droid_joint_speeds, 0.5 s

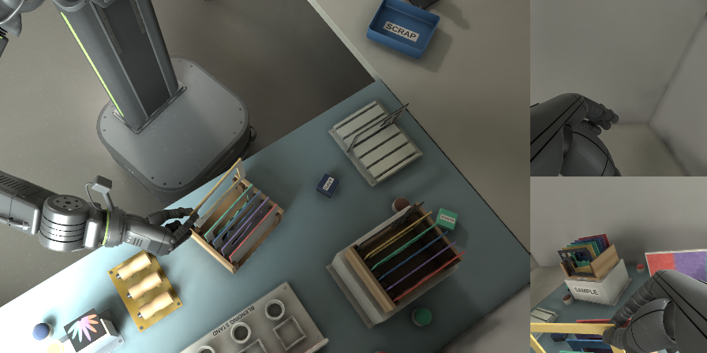R joints 16 71 -19 103 111 -37 26, 523 -287 189, 7 84 -53, 99 -10 -2, 0, tips 13 34 105, 14 45 106, 6 37 56, -8 35 51, -18 34 46. L joints -15 132 32 134 -124 74 -6, 512 260 414, 83 -24 -50, -29 -96 -2, 81, tips 13 10 103, 18 -89 104, 3 -89 105, -11 -90 102, -24 -88 86. Torso joints 709. Base. Camera 789 -379 1030, -24 26 -94, 75 66 -1

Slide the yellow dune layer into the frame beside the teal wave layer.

[-0.04, -0.05, -0.08, -0.06, 0.01, 0.08, -0.14, 1.00, 0.000, 0.000, 0.000, 0.000, 0.000, 0.000, 0.000, 0.000, 0.000, 0.000, 0.000, 0.000, 0.000, 0.000, 0.000, 0.00, 0.00, 0.00, 0.00, 0.00, 0.00, 0.00, 0.00, 0.000, 0.000, 0.000, 0.000, 0.000, 0.000, 0.000, 0.000, 0.000, 0.000, 0.000, 0.000, 0.000, 0.000, 0.000, 0.000, 0.000, 0.000, 0.000]
